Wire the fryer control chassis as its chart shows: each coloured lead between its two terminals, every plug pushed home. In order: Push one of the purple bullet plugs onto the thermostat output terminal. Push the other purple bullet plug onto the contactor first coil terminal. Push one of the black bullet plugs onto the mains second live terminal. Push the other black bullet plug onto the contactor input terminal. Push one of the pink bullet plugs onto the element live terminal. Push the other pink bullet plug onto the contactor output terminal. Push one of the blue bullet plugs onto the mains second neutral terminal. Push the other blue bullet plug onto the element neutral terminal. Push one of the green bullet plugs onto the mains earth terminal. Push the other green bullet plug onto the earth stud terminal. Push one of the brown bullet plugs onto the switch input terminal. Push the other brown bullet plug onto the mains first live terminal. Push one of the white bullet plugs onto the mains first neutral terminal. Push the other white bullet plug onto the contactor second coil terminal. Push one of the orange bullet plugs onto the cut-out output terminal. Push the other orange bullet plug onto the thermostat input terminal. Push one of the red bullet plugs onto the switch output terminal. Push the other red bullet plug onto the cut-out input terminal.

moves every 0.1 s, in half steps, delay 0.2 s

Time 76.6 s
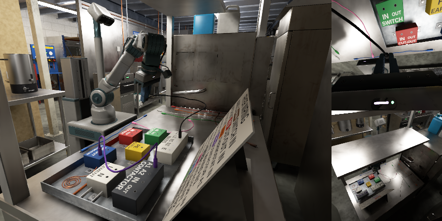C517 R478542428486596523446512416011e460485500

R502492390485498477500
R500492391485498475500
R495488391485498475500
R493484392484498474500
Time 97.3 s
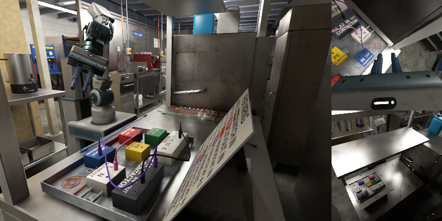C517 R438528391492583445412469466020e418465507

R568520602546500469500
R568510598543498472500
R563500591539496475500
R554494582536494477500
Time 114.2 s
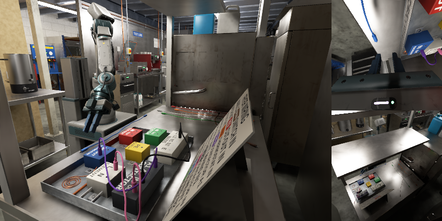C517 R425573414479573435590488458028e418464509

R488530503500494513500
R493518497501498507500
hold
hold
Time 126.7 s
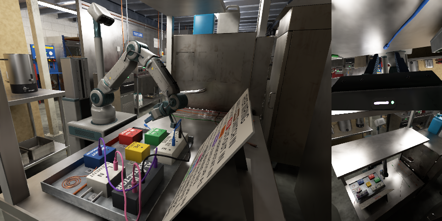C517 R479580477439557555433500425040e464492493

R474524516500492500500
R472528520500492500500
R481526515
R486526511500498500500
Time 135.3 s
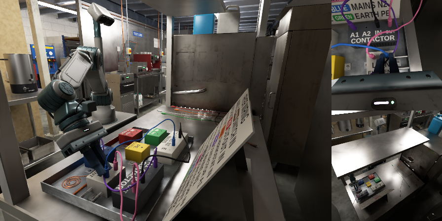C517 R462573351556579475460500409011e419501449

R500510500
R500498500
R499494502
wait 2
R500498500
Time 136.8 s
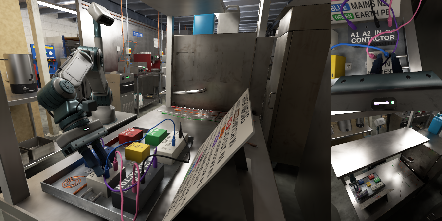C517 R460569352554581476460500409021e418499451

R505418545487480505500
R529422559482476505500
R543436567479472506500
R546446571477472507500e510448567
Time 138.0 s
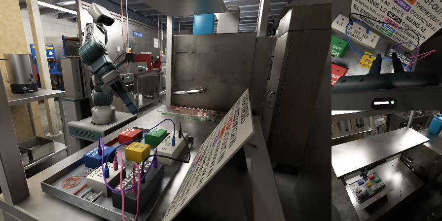C517 R481542390559576472514457411026e417472486

R554506571476472508500
R556506572477474507500
R560508574477474507500
R563508577474472507500
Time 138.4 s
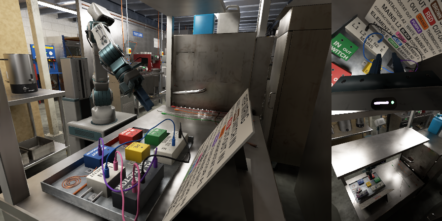C517 R493543405561574471534443425026e417468494

R564508578474472507500
R564508578474474507500
R565508576474474507500
R565510576476474508500
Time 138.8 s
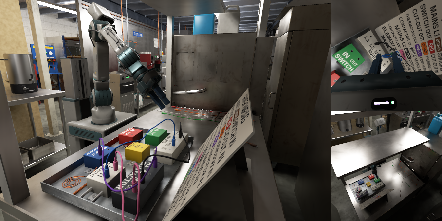C517 R506545421562572470550433445026e418466501

R564512574476474508500
R564514574474474507500
R562516570473476509500
R560518569473476509500
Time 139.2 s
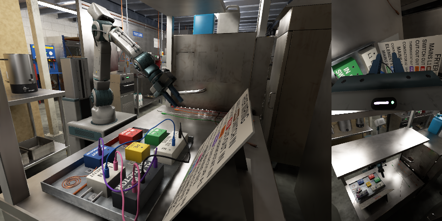C517 R518547435564570469562429466026e421466504

R559520566474474507500
R555524565474474507500
R554526562473476509500
R555526565473476509500
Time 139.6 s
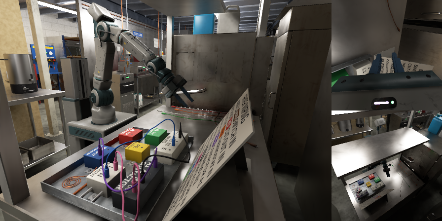C517 R531551449565568467570429493026e428467508

R555528565473476509500
R553530564473476509500
R558530568471476508500
R559530571471476508500
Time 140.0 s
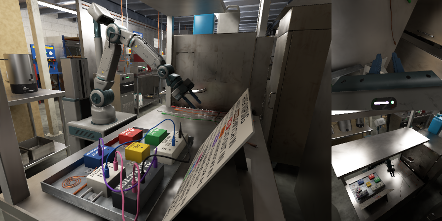C517 R543557462566567466574436519026e439470517

R563528573474478507500
R563526573476480508500
R556520567479482507500
R546516556481486506500
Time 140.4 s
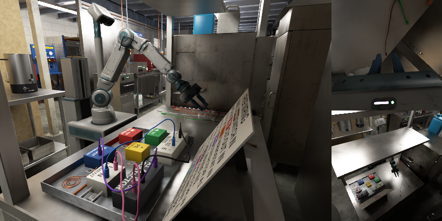C517 R557564479568564464572449546026e452476531

R530510539488490503500
R520508528492494503500
R509504513
R505502504498498499500
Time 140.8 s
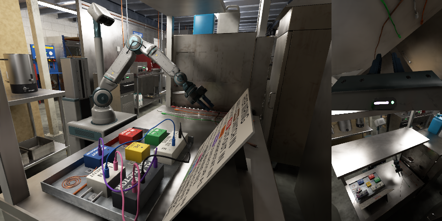C517 R565566488569563464570456557026e457481541

hold
R499498497500500500500
R500498500
hold
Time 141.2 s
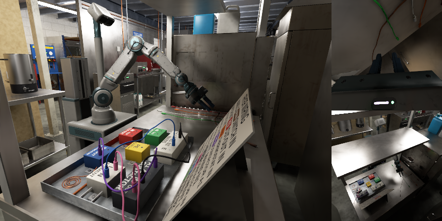C517 R565567489569562464569457558026e458481541

R500498500
R512488497495496502500
R527480495487490505503
R549496491480484508500
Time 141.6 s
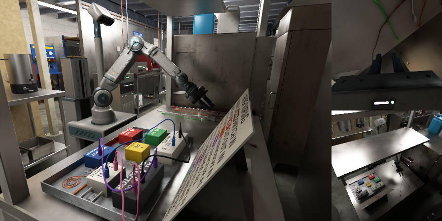C517 R567565488569562463569459560027e458481541

R571516488476480508500
R584532483473480509500
R588536483471478510500
R587534485471478510500
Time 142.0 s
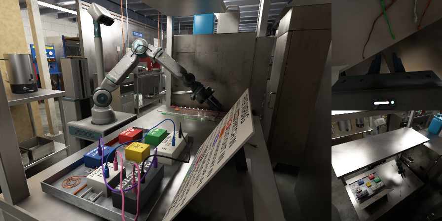C517 R580568486570561462562474573029e468489538

R583534485471480508500
R571534486476482508500
R558536486481486506500
R540530486488490503500
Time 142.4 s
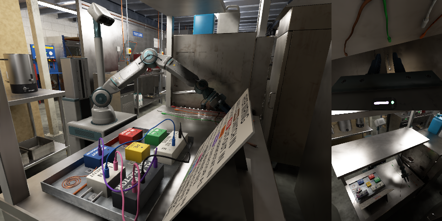C517 R599576482571558461551496586029e481503533

R525524494493494501500
R510512498
R503504499
hold
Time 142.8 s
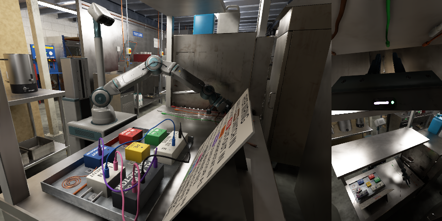C517 R603580481572557461548500588029e485510531

hold
R511512496500498500493
R521524494
R521532493500498500500
R516528499
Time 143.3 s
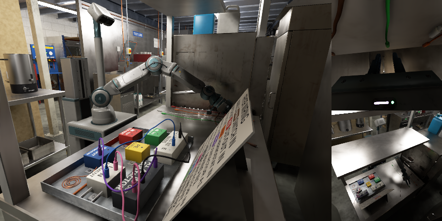C517 R605583480572557461547500588022e487513529

R510524498
R506522496
R504512497
hold
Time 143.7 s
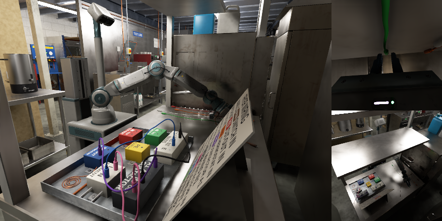C517 R608589479572557462547500588022e490518528

hold
R500502500500500500478
hold
hold
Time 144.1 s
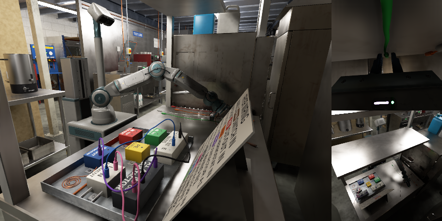C517 R608589479573557462547500588019e490518528

hold
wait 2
R497480496503502499500
R492460489508506497500
R475448470519512494500
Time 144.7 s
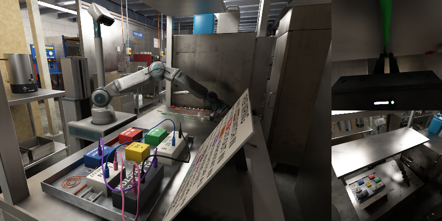C517 R608588479573557462547499588011e489517528

R456454450526516493500
R442458441529518490500
R438462441531520491500
R437462447531520491500
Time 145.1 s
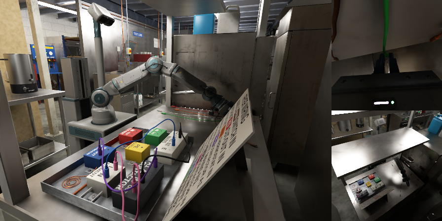C517 R601579472572559463555485583011e483505520

R440464451531520491500
R440464455531520491500
R443464457530520493500
R445464458530520493500
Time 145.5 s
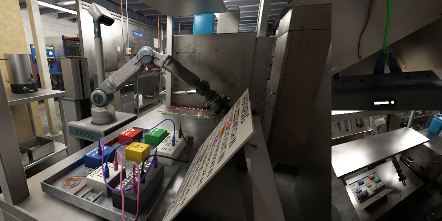C517 R587570460571562466565461565011e472493509

R446466460530522493500
R448468461530522493500e454470471
R448468461530522493500e454472471
R449470458529522492500
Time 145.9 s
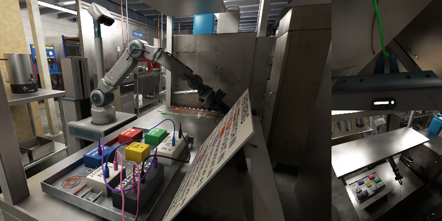C517 R576564453570564469570446547011e461486501

R449472455530522493500
R449476455529522494500
R447476450529522494500
R444478446529522494500
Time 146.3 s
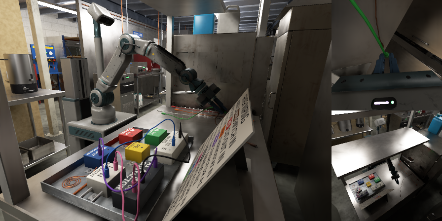C517 R565558444569567472572434521011e451481494

R441478443529524494500
R438480439529524494500
R435480437528524493500
R430478433528524493500
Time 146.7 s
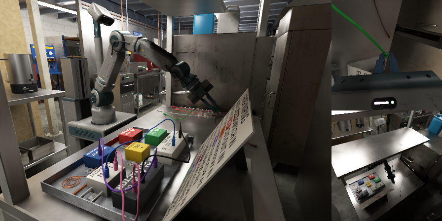C517 R553553432567569474571429494011e442478488

R428476434529524494500
R425476435529524496500
R422474436529524496500
R421474439529524496500e470494492
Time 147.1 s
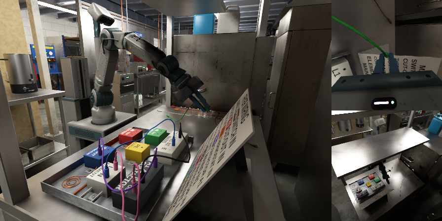C517 R536548417566572477563431464011e433477483

R422474442529524496500
R425474448527526495500
R428474452527526495500
R432476456528526498500
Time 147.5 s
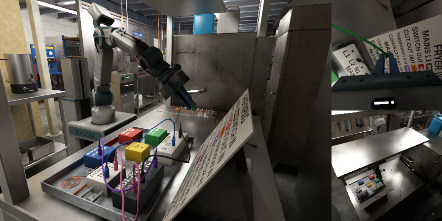C517 R520542405565574480551439439011e426476482

R436478462528526498500
R442484468528526498500
R445488471526526497500
R455496474526526497500
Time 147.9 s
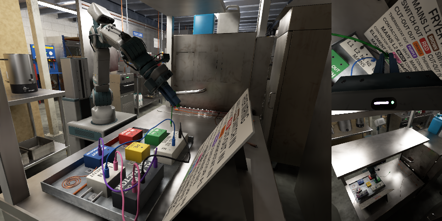C517 R507538397563576483538451422011e423476480

R464504478528526498500
R474516481528526498500
R484528483528526498500
R494542484525528499500
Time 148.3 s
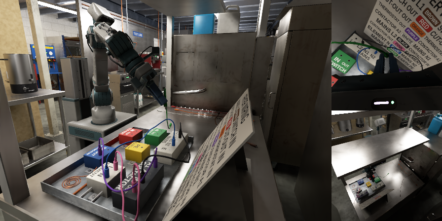C517 R498538392561578487518469407011e422477477

R506556487525528499500
R519576489525526499500
R526586488522524500500
R529580492518520500500
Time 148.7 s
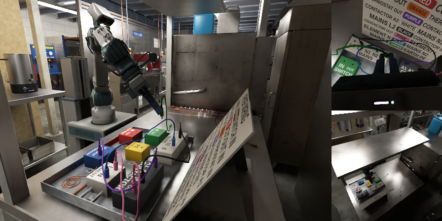C517 R498550389560580489499488401011e425481472

R525566494513516500500
R515548496509512500500
R508534497506508501500
R503518499
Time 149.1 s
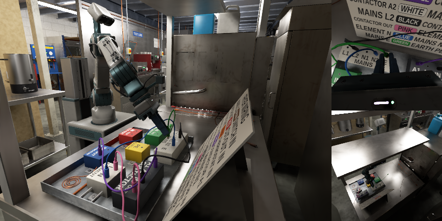C517 R503564387558581491486499401011e430487466

R500506500
hold
hold
R499508502
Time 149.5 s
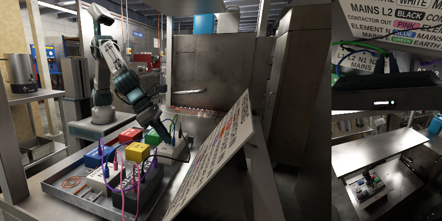C517 R504567387558581491485500401011e431488466

R500518504
R500522504
R499518502
R500516500
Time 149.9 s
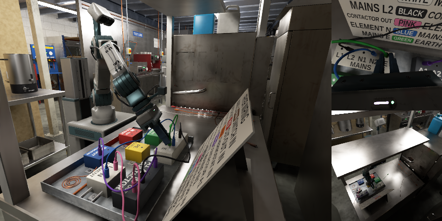C517 R504570388558581491485500401011e431488465

R500518500
R500516500
hold
R500512500502500501500
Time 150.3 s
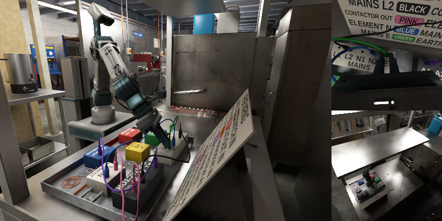C517 R504572388559580491485500401011e430489464

hold
hold
R500522500
R500530500
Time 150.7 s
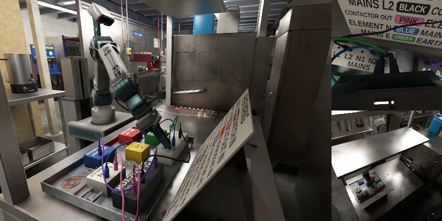C517 R503572388559580491485500401011e430489464

R500530500
R500524500
hold
hold
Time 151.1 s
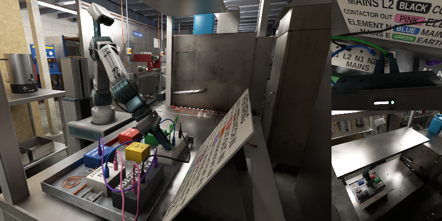C517 R504573388560580490485500401011e430489463

R500512500501500503500
R500504500500500500510
R500502500
hold
hold
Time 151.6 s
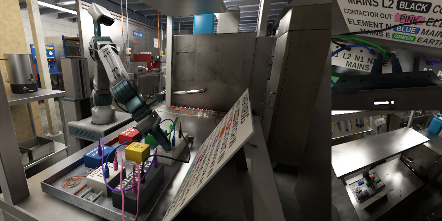C517 R503574388560579490485500401021e429489464

R497496501
R486480502
R473460505
R462434506506502501500
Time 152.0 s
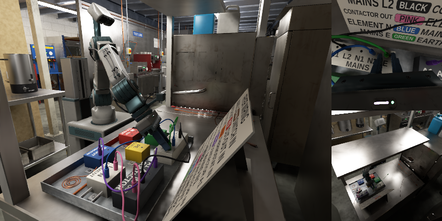C517 R502571388560580490485500401021e429488464

R459416507513506500500
R461404508521510502500
R464402509530514503500
R475414515533516505500
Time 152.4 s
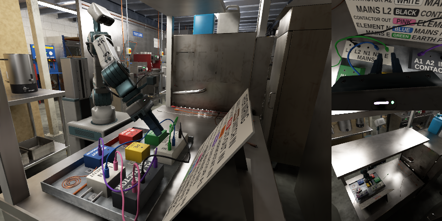C517 R494555389559580495480508402021e425483470

R483432516535516506500
R491452522534516508500
R497470525536516509500
R502484532536516509500
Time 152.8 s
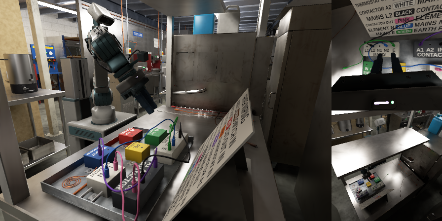C517 R490540393556583508468530410021e425482470

R506496538533518509507
R510504547532518511500
R513510555533518514500
R516516563533516514500
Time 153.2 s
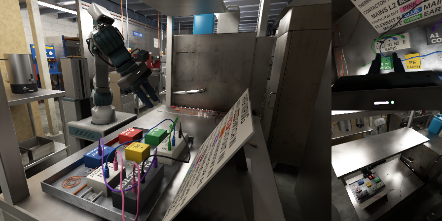C517 R491538401552583521454548425028e427483470

R518520573533516514500
R522518584531516515500
R523518594530516517500
R524518601531516519500
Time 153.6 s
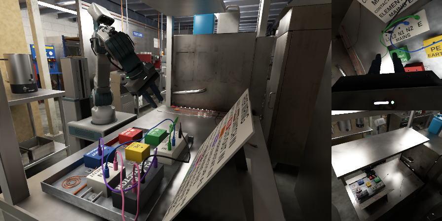C517 R496542419546581536439559447028e429481474

R526516606531516519500
R528516607530516521500
R528518607530516521500
R531520602527516522500
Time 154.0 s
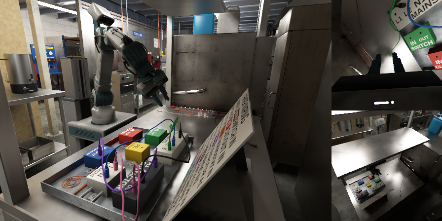C517 R501546438540578547426558466028e431477483

R530520594527514522500
R527524586528514525500
R523528576527514527500e530506512
R522534564525514526500
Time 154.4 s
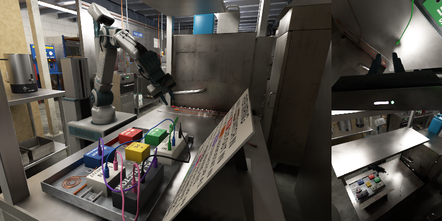C517 R507550459533574559414550486028e434475488

R518540555525514526500
R511546541524514527500
R506552529524512529500
R498562519524510529500
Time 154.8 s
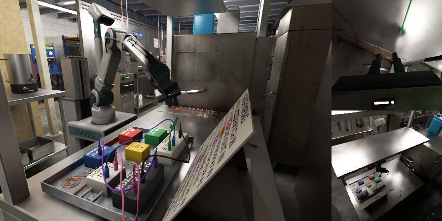C517 R511560471525567570405530505028e441478487

R491568509522510528500
R484568501518510527500
R482564500515508525500
R488552503511506519500
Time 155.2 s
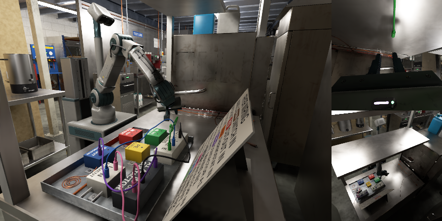C517 R509574473517560578402508515028e449486481

R495536506508504511500
R497516505
R499504502
hold
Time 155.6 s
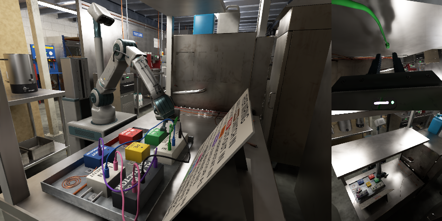C517 R508580474515557581402500518028e452491477

hold
R501512516499498502494
R501524530499496502500
R502528532500496500500
R501528525
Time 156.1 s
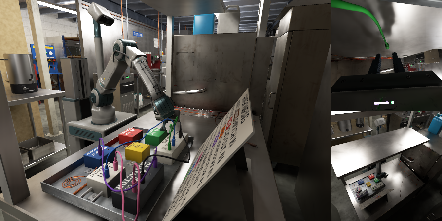C517 R508582476514558581401500517022e453491478

R501526516500498500500
R501524512
R502514505
hold
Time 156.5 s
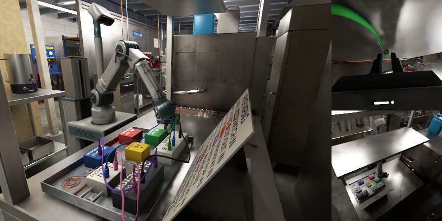C517 R508588481512557581401500515022e455493478

R499506502500500500478
hold
R504506502498502499500
hold
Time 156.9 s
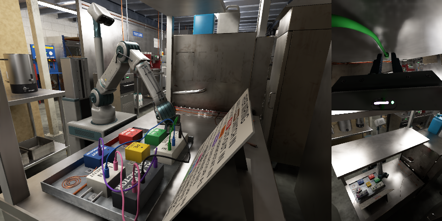C517 R508588481512557581401499515011e455493478

hold
hold
R502482501496500498500
R499460497494500495500
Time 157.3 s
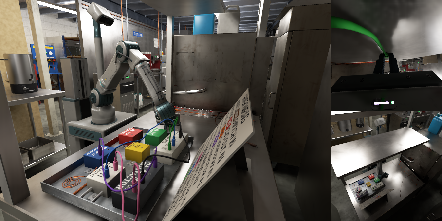C517 R508588481512557581401499515011e455493478

R495440491484498488500
R495436482475496483500
R497438474468496482500
R495444469468496482500
